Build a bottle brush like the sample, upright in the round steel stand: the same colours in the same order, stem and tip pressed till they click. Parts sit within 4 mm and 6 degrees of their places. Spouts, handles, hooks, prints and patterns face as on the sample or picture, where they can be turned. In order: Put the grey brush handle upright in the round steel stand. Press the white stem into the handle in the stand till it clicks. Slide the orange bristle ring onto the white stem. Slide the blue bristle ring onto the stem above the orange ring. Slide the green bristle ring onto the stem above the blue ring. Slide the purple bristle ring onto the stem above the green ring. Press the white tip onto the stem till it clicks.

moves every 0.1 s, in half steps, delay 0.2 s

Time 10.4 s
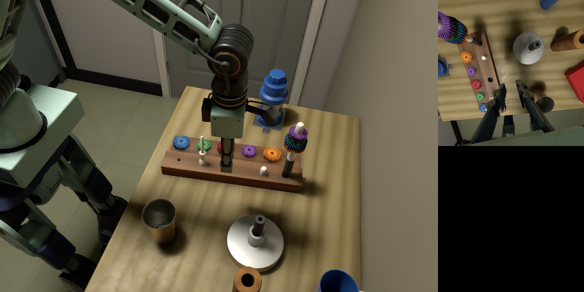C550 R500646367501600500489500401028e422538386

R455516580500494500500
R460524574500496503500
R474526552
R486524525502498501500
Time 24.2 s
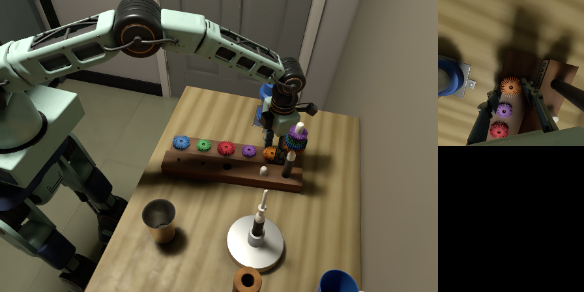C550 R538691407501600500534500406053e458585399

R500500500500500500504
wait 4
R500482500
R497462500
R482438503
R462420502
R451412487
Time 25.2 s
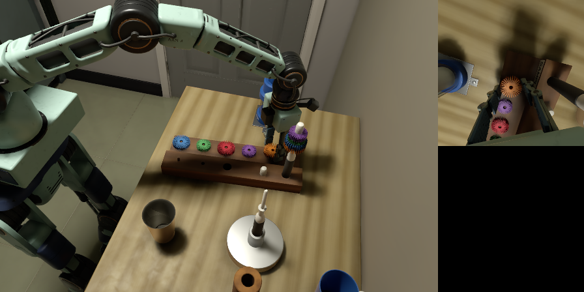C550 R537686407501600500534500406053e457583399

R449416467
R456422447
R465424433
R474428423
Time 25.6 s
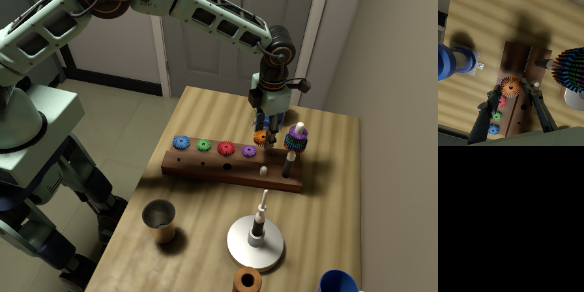C550 R527667402502600500534500406053e447564397

R484432418
R491436416
R495438414
R497438411
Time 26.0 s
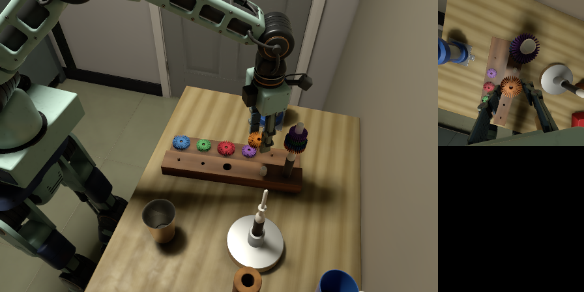C550 R522651385501600501534500406053e439553389

R500440411
R503442410
R506444410
R509448410
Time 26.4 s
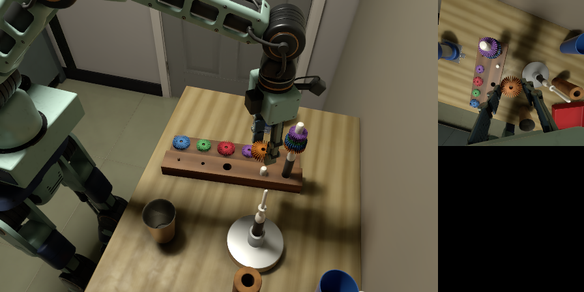C550 R522636363501600501534501406053e436551379

R512452415
R509464437
R505478460
R504490483
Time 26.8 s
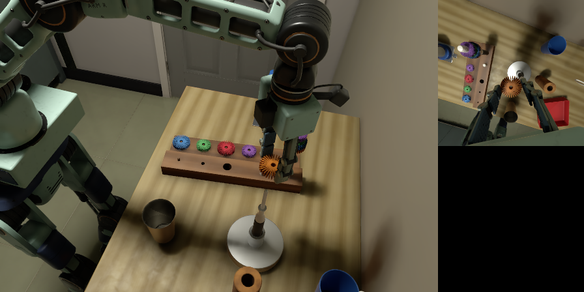C550 R524626345500600501534501406053e439557371

hold
hold
hold
hold
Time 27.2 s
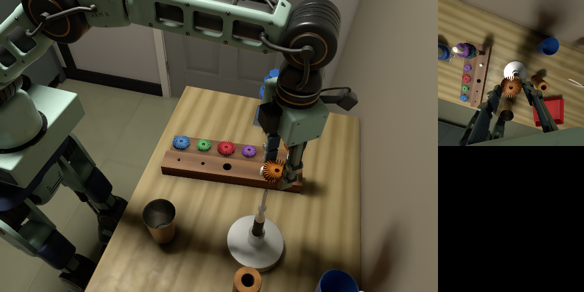C550 R524624343500600500534500406053e440558370

hold
R500500500
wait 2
R490502487
R480504475
R475510471
R480516475
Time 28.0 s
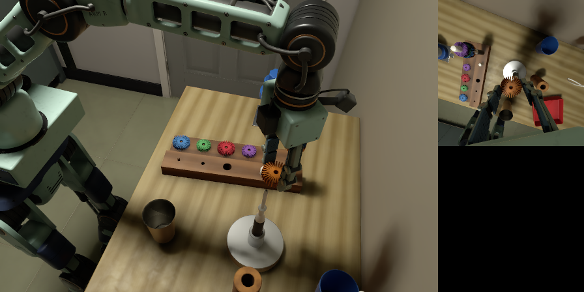C550 R522625340500600500534500406053e439557369

R489522485
R497526495
R500534500
R502546501
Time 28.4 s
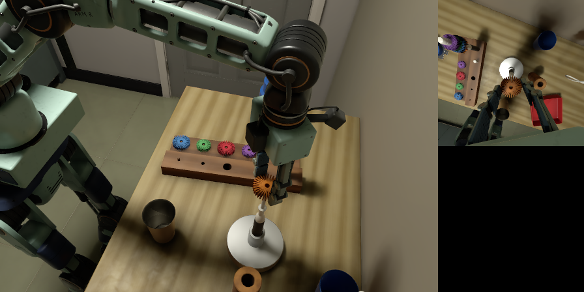C550 R519629337500600501534500406053e437555367

R500560500e508506507
R500566500
R500550500
R500530500
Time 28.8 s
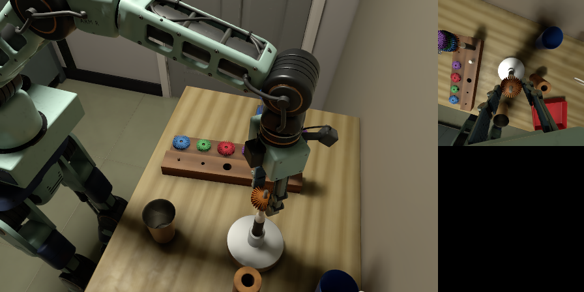C550 R519640337500600501534501406053e438556368

R500512500
hold
hold
R500500500500500500511
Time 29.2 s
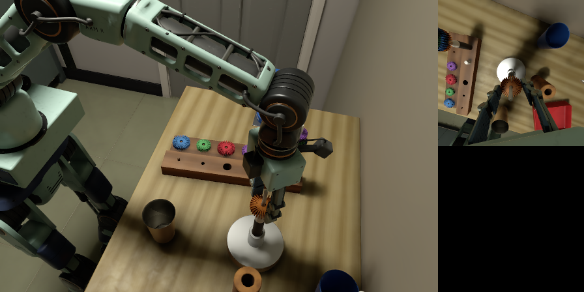C550 R519646337500600500534500406053e439557368

hold
hold
hold
R498498499
R494486500
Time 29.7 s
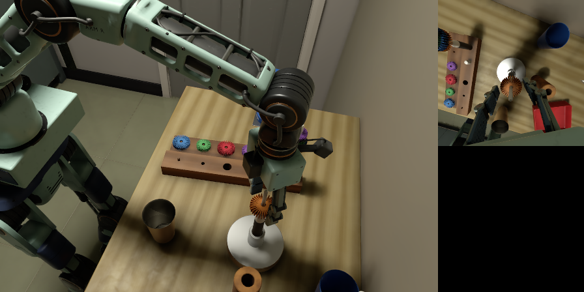C550 R519646337500600500534500406064e439557368

R485472503
R456468518
R428476535
R418492556
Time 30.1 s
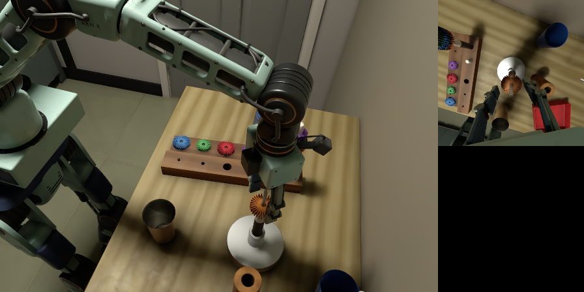C550 R517642337500600500534500406064e434552369

R425510570
R432526579
R437534583
R444538584
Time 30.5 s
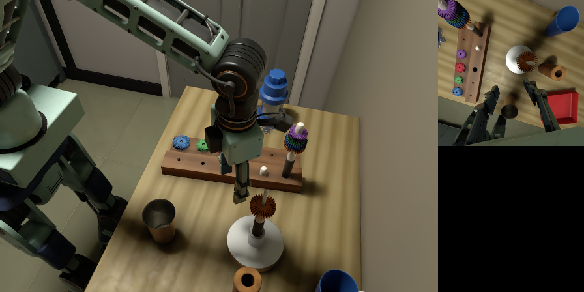C550 R502641348501600500534500406064e423541375

R448542585
R453546586
R457546587
R460548587
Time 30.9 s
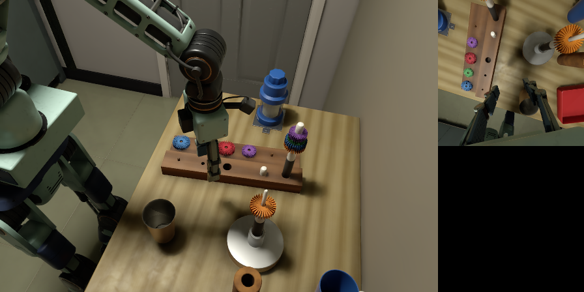C550 R487651369501600500534500406064e413534384

R461550588
R463552587
R464554588
R468554586
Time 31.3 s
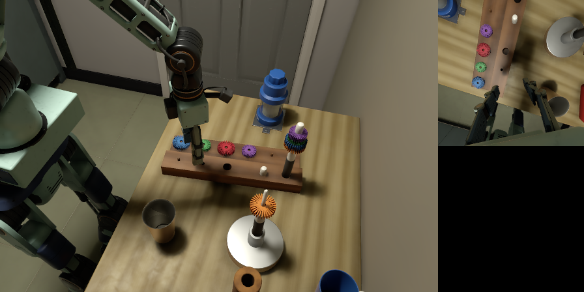C550 R480660386501600500534500406064e412533389

R471556586
R474558583500500500500
R477556575
R484546555
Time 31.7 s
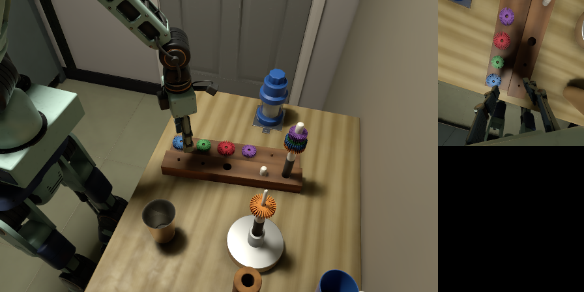C550 R472672405501600500534500406064e416535396

R490532531
R495516512
hold
hold
